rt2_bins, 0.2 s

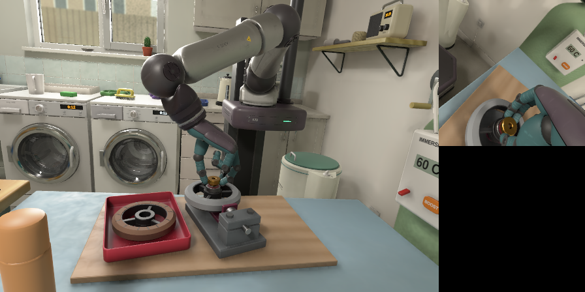R 536 -228 98, 0 -1 -100, -8 100 -1, 22, tips 15 28 124, 23 65 125, 6 65 125, -10 43 56, -22 41 51. Camera 1079 -318 330, -95 17 -28, 16 99 7

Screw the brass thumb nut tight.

0 129 128 128 128 128 46 236 128 128 128 128 128 128 128 128 128 128 128 128 128 128 128
